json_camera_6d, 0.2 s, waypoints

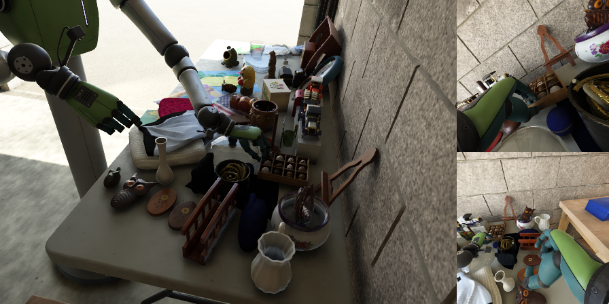R -230 -75 729, 34 36 87, 78 40 -48, 29, tips 16 16 107, 16 77 108, 6 43 75, -10 40 66, -21 39 59. L 110 19 1043, 45 82 35, -87 31 39, 1, tips 15 -39 124, 25 -54 126, 6 -55 125, -10 -43 55, -22 -42 51. Camera 671, 4 -80 -59
{"right": {"position": [-0.230, -0.075, 0.729], "rotation": [0.517, -0.843, 0.150, 0.784, 0.396, -0.478], "gripper": 0.029, "thumb": [0.016, 0.016, 0.107], "index": [0.016, 0.077, 0.108], "middle": [0.006, 0.043, 0.075], "ring": [-0.010, 0.040, 0.066], "little": [-0.021, 0.039, 0.059]}, "left": {"position": [0.110, 0.019, 1.043], "rotation": [-0.209, 0.478, -0.853, -0.866, 0.314, 0.389], "gripper": 0.001, "thumb": [0.015, -0.039, 0.124], "index": [0.025, -0.054, 0.126], "middle": [0.006, -0.055, 0.125], "ring": [-0.010, -0.043, 0.055], "little": [-0.022, -0.042, 0.051]}}

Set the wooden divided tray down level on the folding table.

{"right": {"position": [-0.230, -0.075, 0.729], "rotation": [0.516, -0.843, 0.150, 0.784, 0.395, -0.478], "gripper": 0.029, "thumb": [0.016, 0.016, 0.107], "index": [0.016, 0.077, 0.108], "middle": [0.006, 0.043, 0.075], "ring": [-0.010, 0.040, 0.066], "little": [-0.021, 0.039, 0.059]}, "left": {"position": [0.110, 0.023, 1.047], "rotation": [-0.201, 0.472, -0.858, -0.866, 0.324, 0.381], "gripper": 0.000, "thumb": [0.019, -0.055, 0.119], "index": [0.022, -0.043, 0.122], "middle": [0.006, -0.046, 0.120], "ring": [-0.010, -0.043, 0.055], "little": [-0.022, -0.042, 0.051]}}
